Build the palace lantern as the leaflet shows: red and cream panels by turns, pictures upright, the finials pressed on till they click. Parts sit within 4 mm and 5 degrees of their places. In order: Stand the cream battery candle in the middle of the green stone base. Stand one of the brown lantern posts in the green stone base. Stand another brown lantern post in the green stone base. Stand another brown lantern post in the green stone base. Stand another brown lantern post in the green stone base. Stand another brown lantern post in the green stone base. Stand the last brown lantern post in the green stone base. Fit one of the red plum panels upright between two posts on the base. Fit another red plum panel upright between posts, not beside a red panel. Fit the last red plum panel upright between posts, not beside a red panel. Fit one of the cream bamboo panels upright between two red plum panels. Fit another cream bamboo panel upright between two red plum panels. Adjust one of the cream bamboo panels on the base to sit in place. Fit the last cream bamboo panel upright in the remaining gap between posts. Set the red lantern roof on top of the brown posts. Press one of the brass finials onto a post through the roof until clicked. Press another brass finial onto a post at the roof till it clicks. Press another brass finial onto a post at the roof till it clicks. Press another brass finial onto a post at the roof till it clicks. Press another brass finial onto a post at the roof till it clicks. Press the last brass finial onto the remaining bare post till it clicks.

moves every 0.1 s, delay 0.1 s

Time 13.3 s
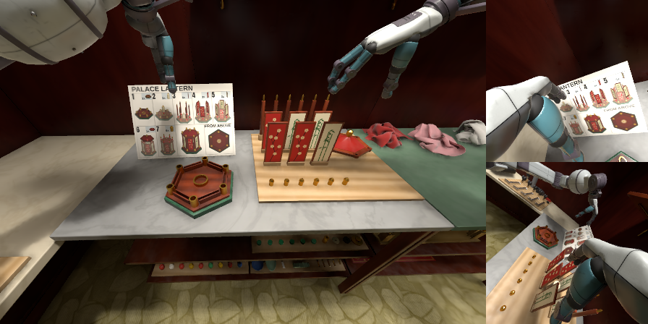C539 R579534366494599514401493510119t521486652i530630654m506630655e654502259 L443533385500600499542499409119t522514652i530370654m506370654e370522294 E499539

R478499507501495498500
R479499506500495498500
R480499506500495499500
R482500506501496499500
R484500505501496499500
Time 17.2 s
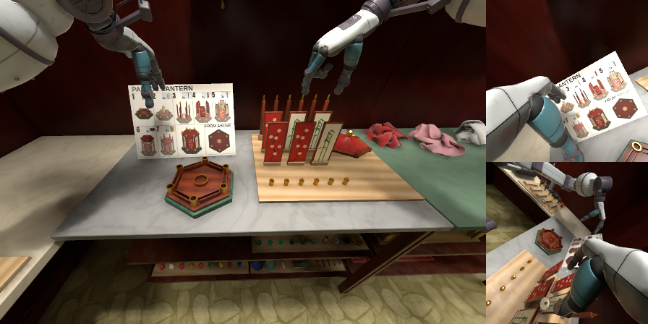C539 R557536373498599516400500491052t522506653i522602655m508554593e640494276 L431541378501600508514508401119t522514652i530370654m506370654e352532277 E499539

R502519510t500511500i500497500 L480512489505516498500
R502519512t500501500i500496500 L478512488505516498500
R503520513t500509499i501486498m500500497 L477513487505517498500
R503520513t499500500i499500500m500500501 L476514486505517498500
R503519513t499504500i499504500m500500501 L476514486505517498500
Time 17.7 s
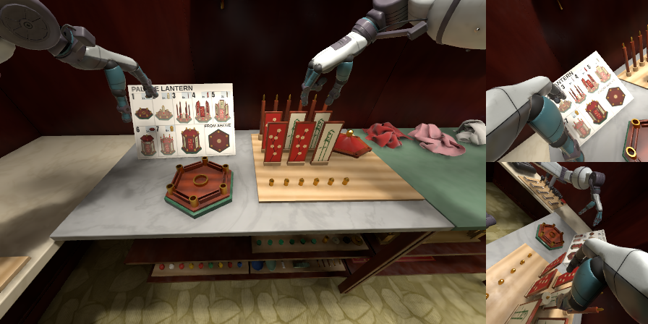C539 R558546378498599516400500491035t522517653i522591654m508554592e639498280 L420547372507598516483517403119t522514652i530370654m506370654e339539257 E499539

R501519512t500501500 L477514487505517498500
R499520512i500502500 L478513489505517498500
R497520511 L479512489505516498500
R496520510 L480512490505516498500
R496518508 L481511490504516499500
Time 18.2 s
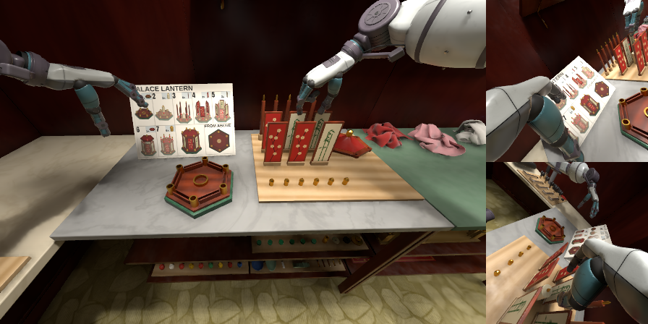C539 R558556385498599515400500491033t521521653i522595654m508554593e636502285 L408554365515596523454527415119t522514652i530370654m506370654e332543237 E499539

R497516506 L481511491504516499500
R497514504 L482510492504512499500
R498513503 L484510492502508499500
R499510502 L489506494500504499500
R500507501
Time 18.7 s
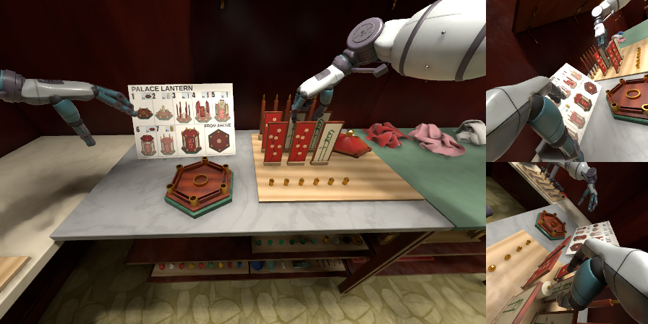C539 R557565388498599516400500491033t521521653i522595654m508554593e635505288 L399560360523594525436534431119t522514652i530370654m506370654e330544228 E499539

R500504500 L499501500
L500500500500500500500
L500500500
hold
hold
R501505499
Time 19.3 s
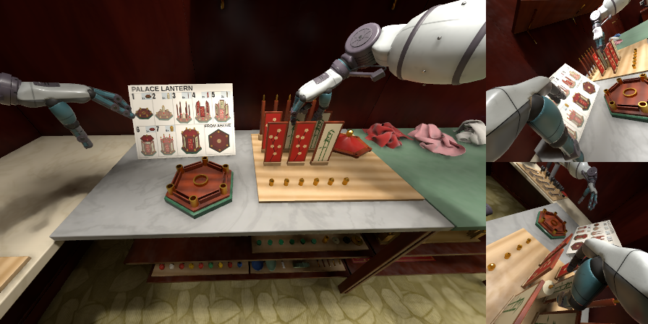C539 R556567388498599516400500491033t521521653i522595654m508554593e635506288 L398560359524594525435534432119t522514652i530370654m506370654e330544227 E499539

R501513498499499499500
R501521498
R501527499499500499500
R501531499
R500532499
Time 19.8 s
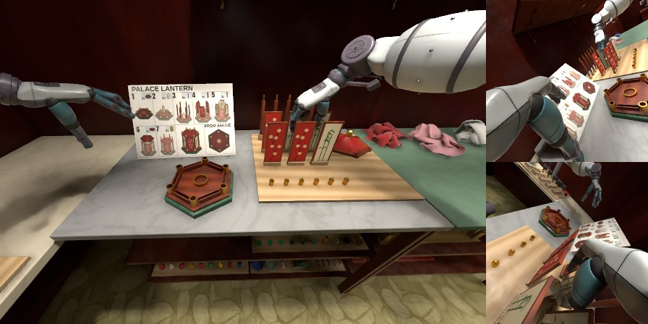C539 R557575387500599514400501490033t521521653i522595654m508554593e635509289 L398560359524594525435534432119t522514652i530370654m506370654e330544227 E499539

R500527499t500504500i500497500
R500520500t500505500i500496500
R500512500i500495500
Rt500504500i501496500
Rt500503500i501496500
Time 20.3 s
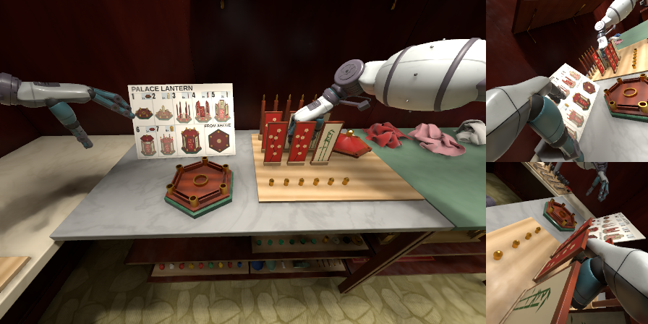C539 R557588387500599514400501490027t522525653i522592655m508554593e636514290 L398560359524594525435534432119t522514652i530370654m506370654e330544227 E499539

R500500500t500503500i501496500
Rt500504500i500496500
Ri500496500
Rt499504500i499501500
Rt500503499i500496499
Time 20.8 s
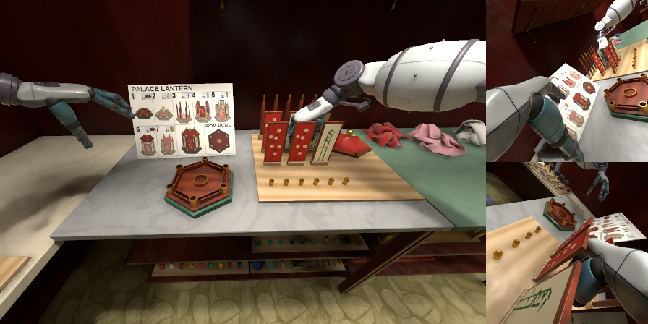C539 R557588387500599514400501490021t522529653i523587655m508554593e636514290 L398560359524594525435534432119t522514652i530370654m506370654e330544227 E499539

Rt500509498i501490498m500500496
Rt502515496i503483496
Rt501516496i502483496m500500496
R500494500t501517496i502483496m500500496
R500484500m500500496
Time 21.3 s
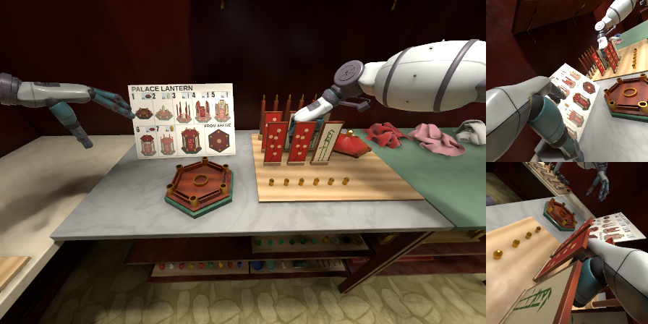C539 R557588387500599514400501490018t521531653i523585654m509555589e636514290 L398560359524594525435534432119t522514652i530370654m506370654e330544227 E499539

R500473500m500500496
R500466500t502516496m500500496
R500463500
R500462500m500500496
R502462499
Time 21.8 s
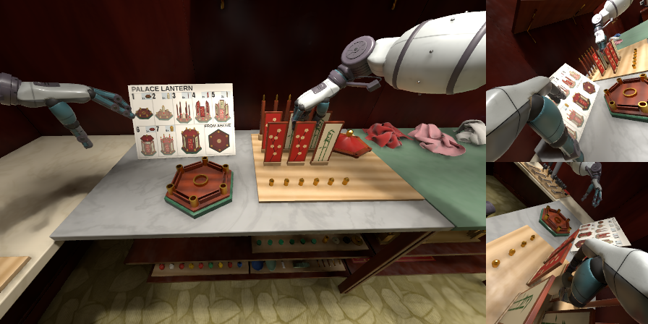C539 R557572387500599515400501490018t521531653i523585654m509555582e635509289 L398560359524594525435534432119t522514652i530370654m506370654e330544227 E499539

R506460497
R511457495499501500500m500501498
R514453494500502500500
R516452492500502500500
R517452489500503500500
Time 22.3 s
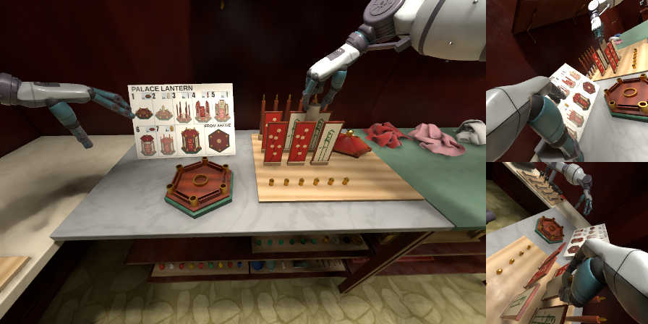C539 R562549385500599515400501492019t521531653i523585654m509556579e636501284 L398560359524594525435534432119t522514652i530370654m506370654e330544227 E499539

R517452485499504500500
R517452480499505500500
R516460473500507499500
R513471465500509499500
R508488457500511500500
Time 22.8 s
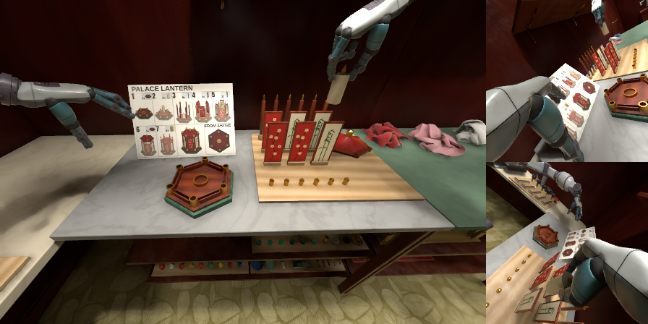C539 R571525374502599515400501502019t521531653i523585654m509556579e642493273 L398560359524594525435534432119t522514652i530370654m506370654e330544227 E499539

R503505451500512500500
R499520450499513500500
R496527453499513501500
R494533457500514501500
R493536459500515500500
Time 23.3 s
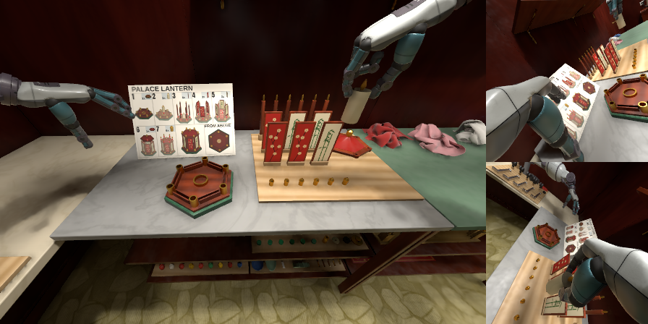C539 R572532349505599514404501526019t521531653i523585654m509556579e657498250 L398560359524594525435534432119t522514652i530370654m506370654e330544227 E499539

R493538460499514500500
R493539462499512500500
R494539463500508500500
R496536463500504501500
R499529468
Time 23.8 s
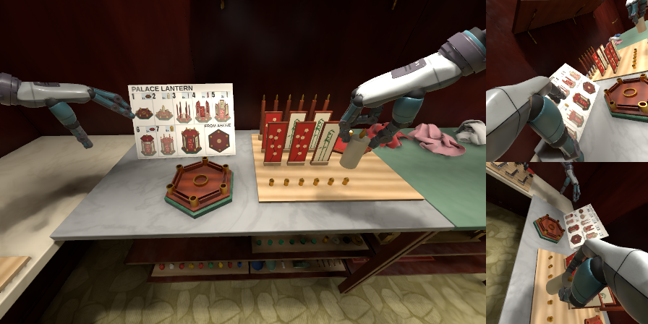C539 R568553327509599513412502547019t522531653i523585654m509556579e667513234 L398560359524594525435534432119t522514652i530370654m506370654e330544227 E499539

R502520476
R502511486
R500504494
hold
hold
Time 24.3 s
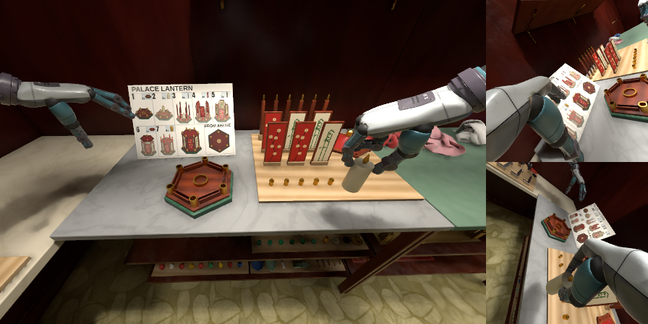C539 R568561318508599513412501547019t522531653i523585654m509556579e671525227 L398560359524594525435534432119t522514652i530370654m506370654e330544227 E499539

R501499499
R507500494500501500500
R513500488
R518500483
R520500481
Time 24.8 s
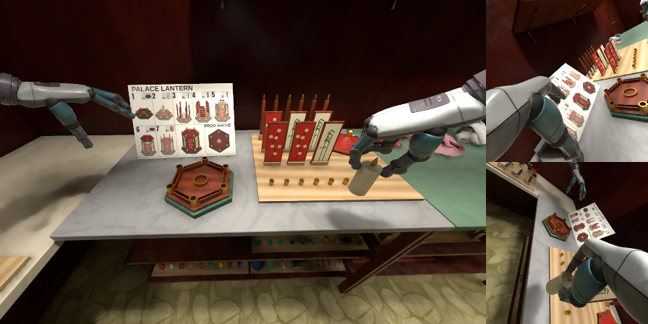C539 R572561315508599513412501548019t522531653i523585654m509556579e672529224 L398560359524594525435534432119t522514652i530370654m506370654e330544227 E499539

R518500483
R514500487
R507500493
hold
hold
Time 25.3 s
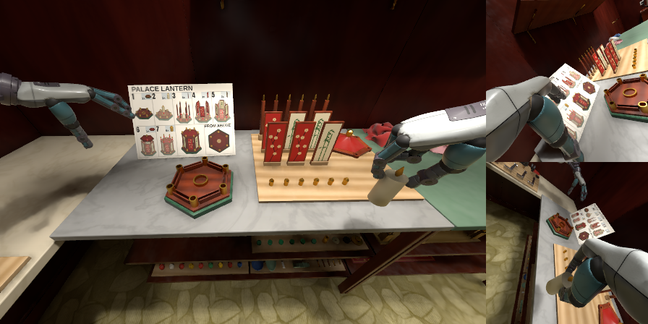C539 R579561308508599513412501548019t522531653i523585654m509556579e673544215 L398560359524594525435534432119t522514652i530370654m506370654e329544227 E499539

hold
hold
hold
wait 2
Re500504502 Le501500500
hold
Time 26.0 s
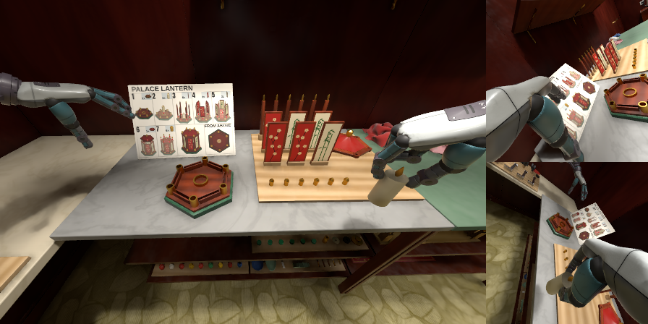C539 R579561308508599512412501548019t522531653i523585654m509556579e673544216 L398560359524594525435534432119t522514652i530370654m506370654e330544227 E499539

Re499506503
Le500498500
Re499506503
hold
Re499509505
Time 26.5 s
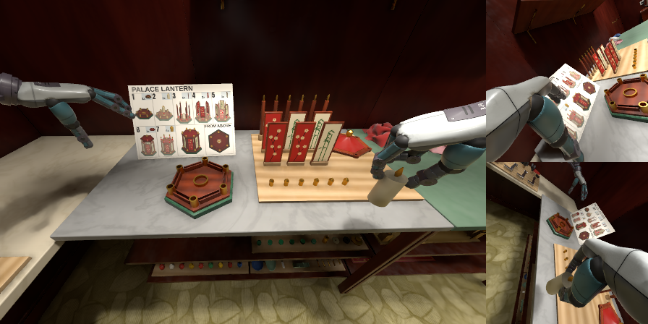C539 R579561308508599512412501548019t522531653i523585654m509556579e673546217 L398560359524594525435534432119t522514652i530370654m506370654e330543227 E499539

R500500500
Re499508504
Re499508504
Re498512507
Re498513507
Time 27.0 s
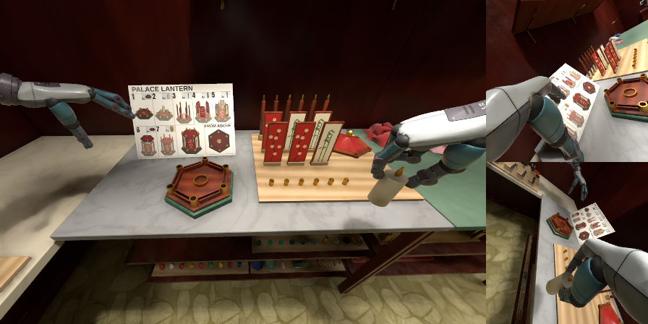C539 R579561308508599512412501548019t522531653i523585654m509556579e672551219 L398560359524594525435534432119t522514652i530370654m506370654e330543227 E499539

Re497515509
R501500500e496517510
Re496519510
Re495520512
Re495515511
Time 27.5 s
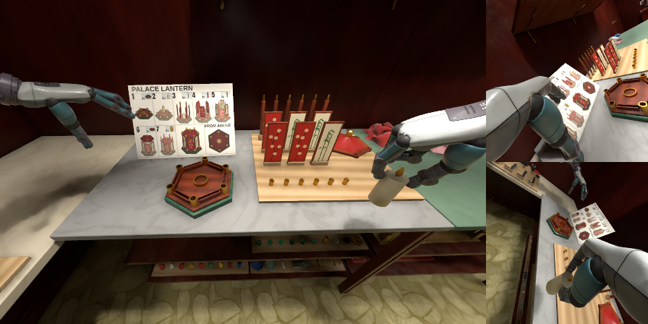C539 R579561308508599512412501547019t522531653i523585654m509556579e671560224 L398560359524594525435534432119t522514652i530370654m506370654e330543227 E499539

hold
hold
R498499500
R490500503
R482501506e507455496
